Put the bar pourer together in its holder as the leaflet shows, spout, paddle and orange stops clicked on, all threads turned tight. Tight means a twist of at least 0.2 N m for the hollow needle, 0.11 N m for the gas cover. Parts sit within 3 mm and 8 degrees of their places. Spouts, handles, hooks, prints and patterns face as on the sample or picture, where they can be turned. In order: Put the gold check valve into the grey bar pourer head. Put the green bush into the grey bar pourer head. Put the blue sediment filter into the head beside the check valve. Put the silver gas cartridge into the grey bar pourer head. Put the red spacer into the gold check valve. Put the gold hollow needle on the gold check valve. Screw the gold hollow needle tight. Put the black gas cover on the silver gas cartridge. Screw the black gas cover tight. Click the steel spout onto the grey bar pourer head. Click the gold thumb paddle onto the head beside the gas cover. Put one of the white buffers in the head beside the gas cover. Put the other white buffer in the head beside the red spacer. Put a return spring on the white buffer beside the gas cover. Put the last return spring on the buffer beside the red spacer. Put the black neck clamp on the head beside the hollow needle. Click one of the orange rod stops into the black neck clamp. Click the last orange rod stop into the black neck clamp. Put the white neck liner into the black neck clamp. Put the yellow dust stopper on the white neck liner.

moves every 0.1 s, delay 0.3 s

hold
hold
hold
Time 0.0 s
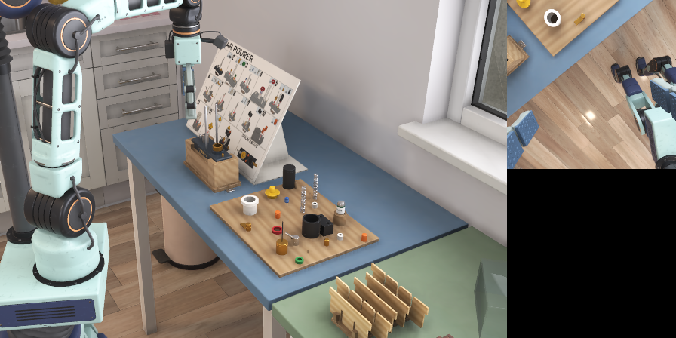C528 R464657624500600499513499401138e411589553

hold
hold
Re504500497
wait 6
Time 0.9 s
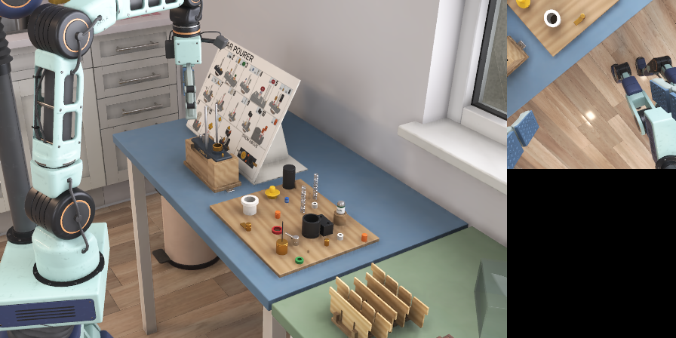C528 R464657624500600499513499401138e412589552

B502502500
B505508500
B510516500
B514523500
B518528500
B520531501
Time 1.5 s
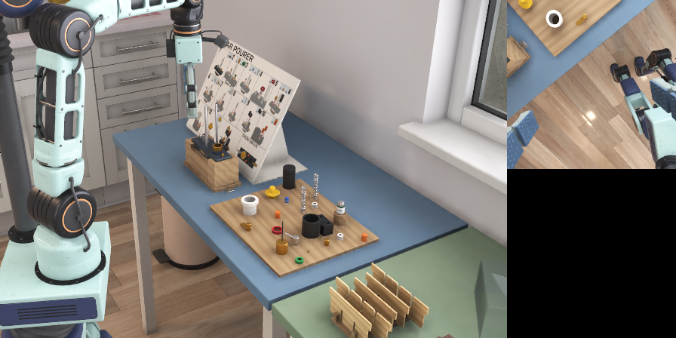C528 R465657627500600500513500401138e414589556

B521532501
B521532500
B520531500
B517528500
B514522500
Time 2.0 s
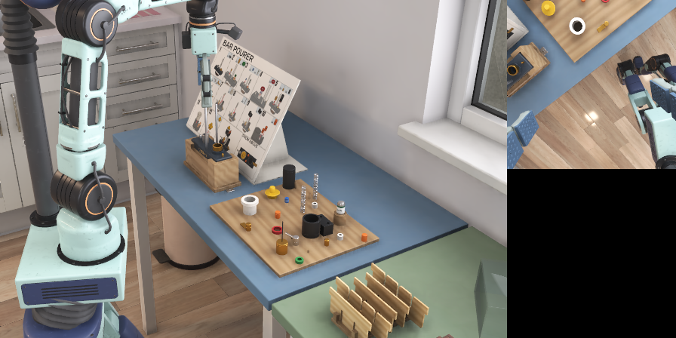C528 R474657645500600499513499401138e422589574

B510515500
B505508500
hold
hold
hold
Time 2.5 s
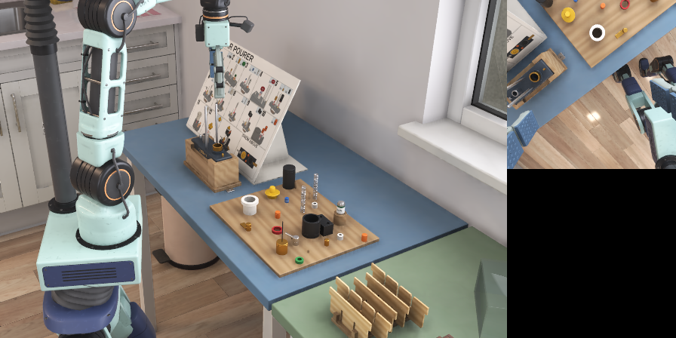C528 R479657657499600499513499401138e427589586

hold
hold
hold
R503500495
R507500489501500500500
R512499481
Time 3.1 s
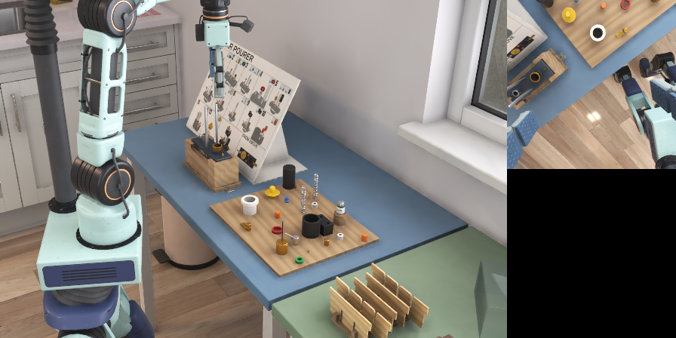C528 R479657657500600499513499401138e427589585

R514498476
R515499476
R513499479
R510499484
R507500489499500499500
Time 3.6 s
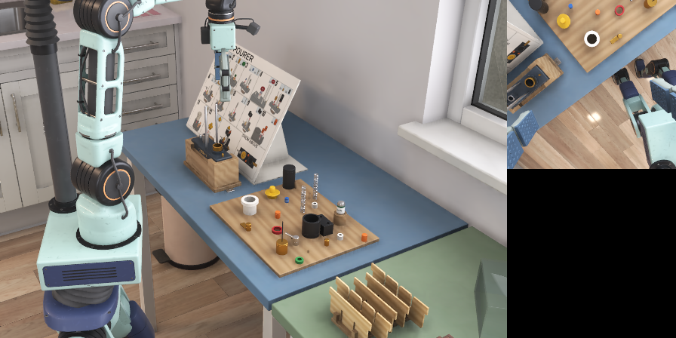C528 R483657649500600500513501401138e426588582

R503500495
R501500499
R500500500
hold
R501501500500500500460
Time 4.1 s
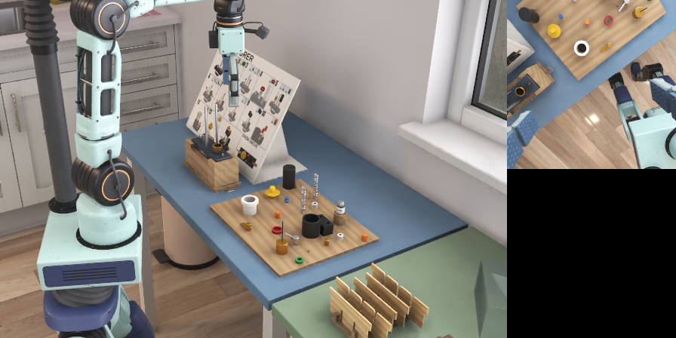C528 R488657641500600500513500401138e425588580

R505506497500498500460
R511513493500495500460
R519523488500492500460
R525530485500489500460
R529536482500487500460
R531538480500486500460
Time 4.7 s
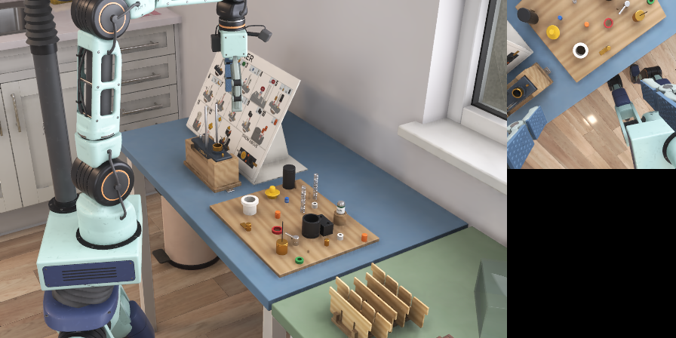C528 R490660640500600500517500401115e425588580

R532539479500486500460
R533538480500486499463
R533539480500486499500
R532538480500486499500
R531538480500486499500
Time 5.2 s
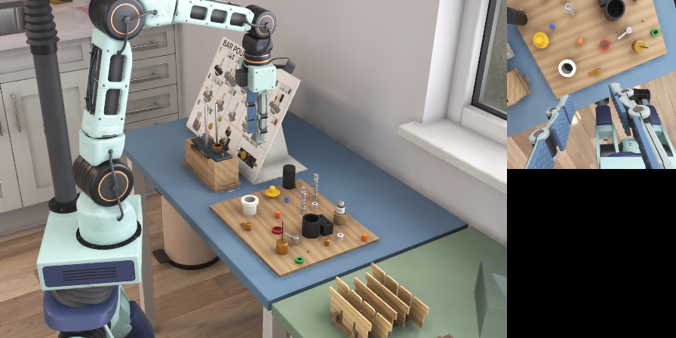C528 R508681629499600500542501409035e436590585

R531537481500486499500
R527532483500488499500
R523527486500490499500
R516519490500492499500
R511513493500495499500
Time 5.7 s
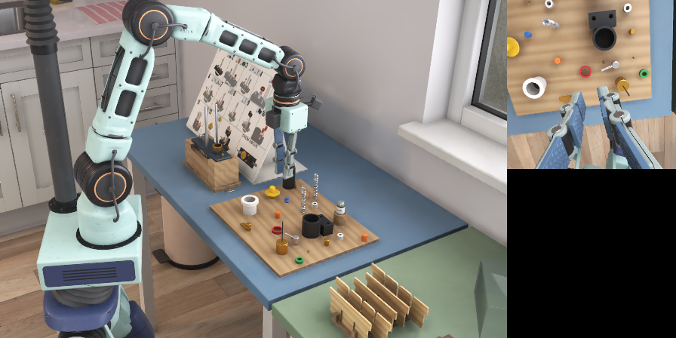C528 R523700619499600500563501422020e449595589

R505506497
hold
hold
hold
hold
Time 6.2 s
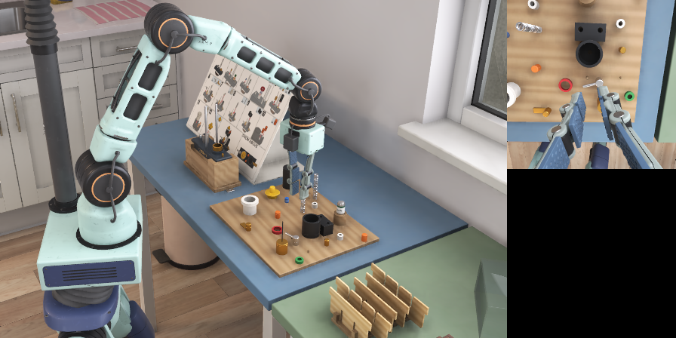C528 R532710614500600500572501431020e457598590

R500507500
R500514500
R500518500
R501517500
R502509499500498500500
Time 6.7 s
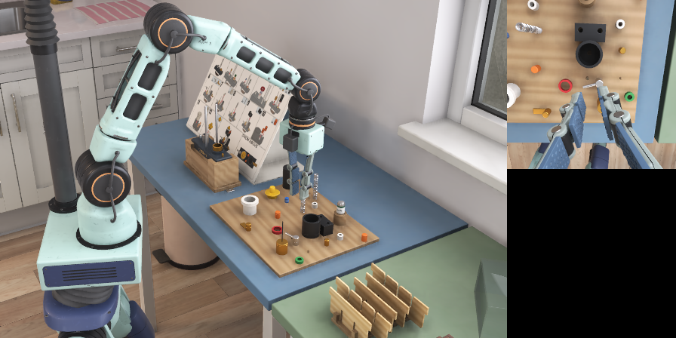C528 R531711614500600500572500430020e457598590

R504501499500497500500
R510499497500494499500
R516503495500490499500
R521510493500486500500
R525515492500484500500
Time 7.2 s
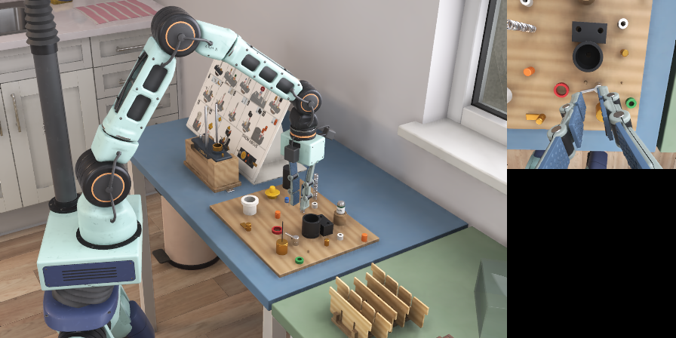C528 R533717614500600500574500433020e462601591

R526518491500484500500
R524520492500485499500
R520522493500487499500
R515523495500490499500
R508519497500495499500
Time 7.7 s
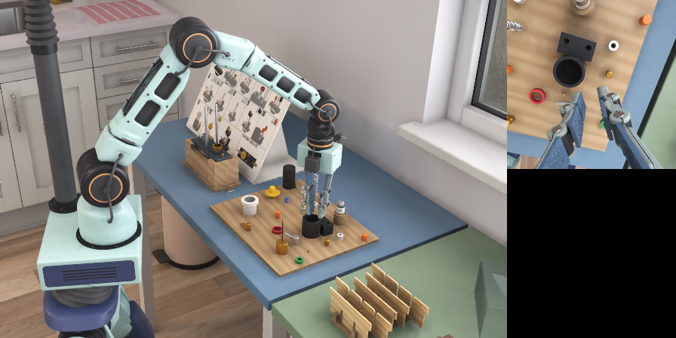C528 R544723610499600500588501453020e471607590

R502513499
R500507501
R500503501500500500500
R500500500
hold
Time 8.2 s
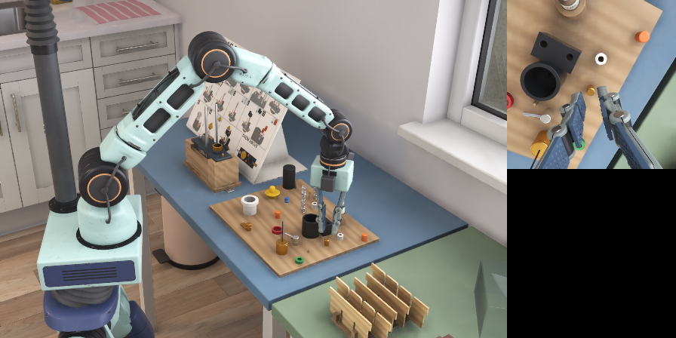C528 R551734608500600500594500467020e480614590

hold
hold
R499504500
R499508500
R499511500
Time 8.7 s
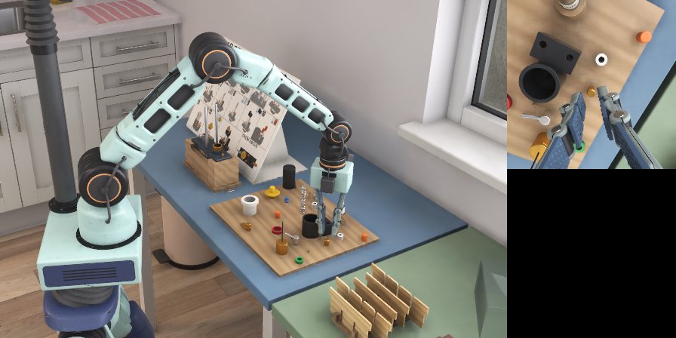C528 R551734608500600500594500467020e480614590

R500512500
R500511500
R500508500
R500504500
R500502500
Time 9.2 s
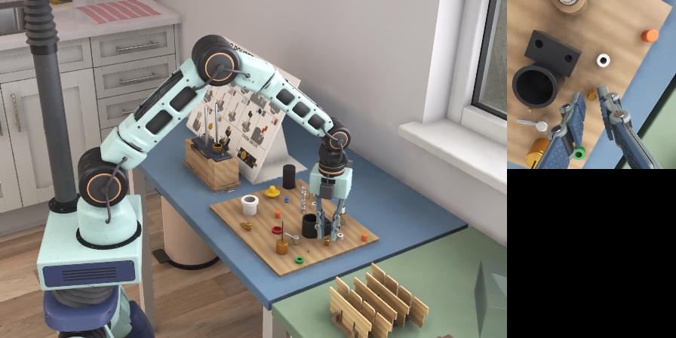C528 R550739608500600500594500467020e481616590

hold
R500500500500500500488
hold
hold
hold
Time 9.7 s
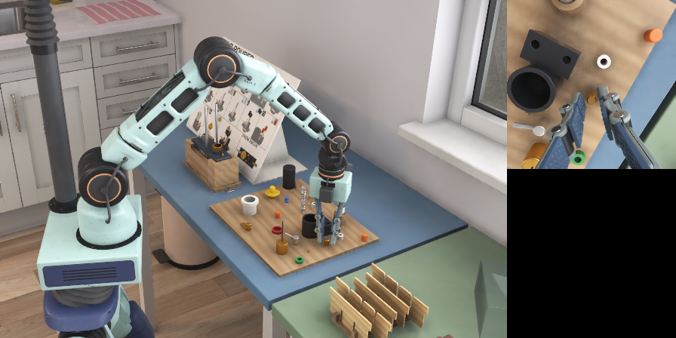C528 R550741608500600500594500467020e482617590

hold
R500500500500500500496
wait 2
R500491500
R500481501
R497469504500499500500
R493463509500497500500
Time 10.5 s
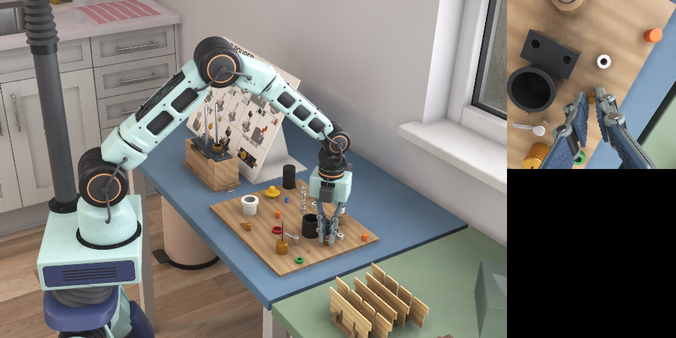C528 R550741608500600500594500467011e482617590

R486463517500495500500
R479469526500492501500
R473475533499490501500
R470478538499489500500e476486512
R469478540500488500500e476487511
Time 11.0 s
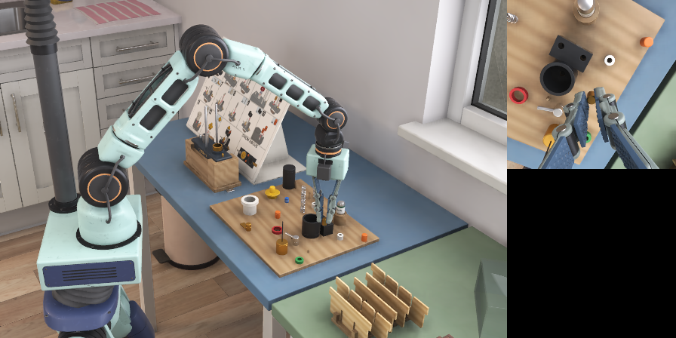C528 R546723613501600500596499472011e472607590

R468479539500488501500
R469479539500489501500
R469479539500489501500
R469479539500488500500
R468479540501488500500
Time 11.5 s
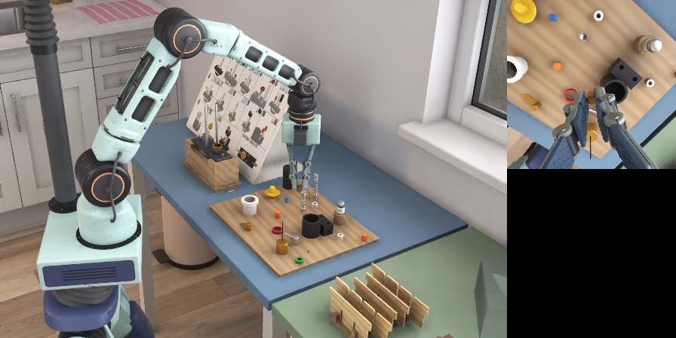C528 R529711634500600500600500494011e459601595

R468479539501489501500
R469479539500488501500
R470479539500488500500
R469479540500488500500
R468479539500489501500
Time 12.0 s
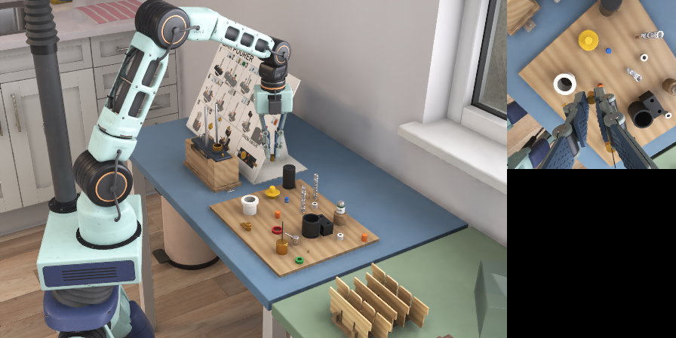C528 R512699655500600500599500515011e452598599

R469479540500489501500
R469479540501488500500
R469479539501488500500
R469479539500488500500
R469479540500488500500
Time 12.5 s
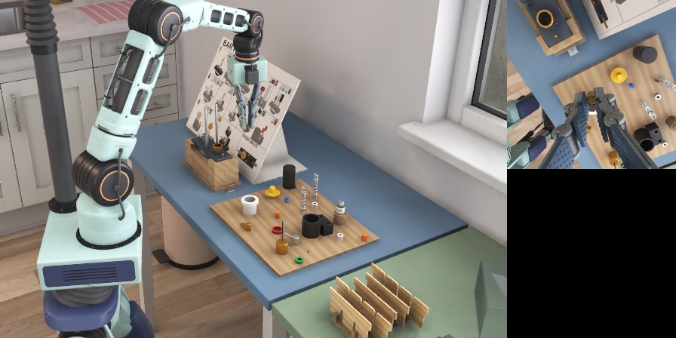C528 R495687677500600499593500537011e448599605

R470479539500489500500
R469479539501489501500
R471482537501489501500
R474485534500490500500
R479494527500492500500
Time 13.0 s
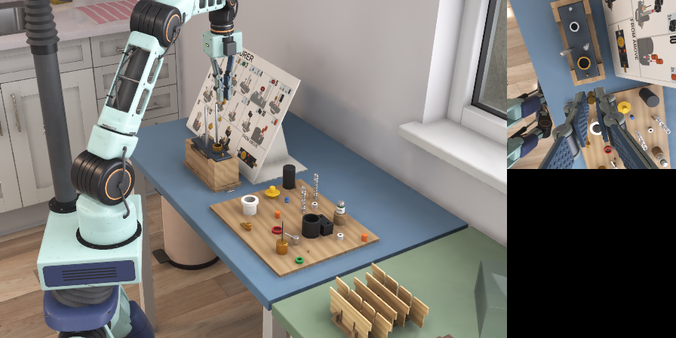C528 R479676697500600499583500555011e447603615

R484504520501494500500
R491511511501497500500
R497513504
R500508501
R501502500
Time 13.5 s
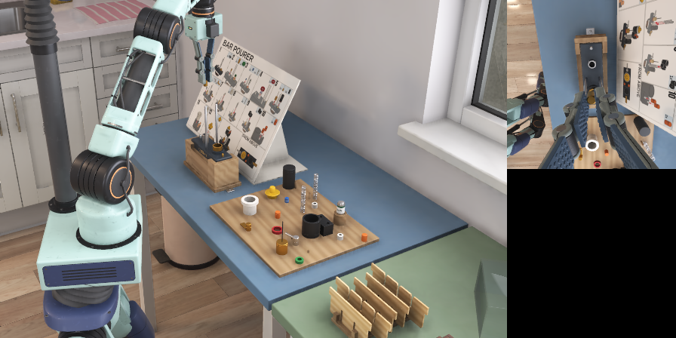C528 R466672714500600500573500569011e445612629

hold
hold
R501509501
R501519502
R501530502
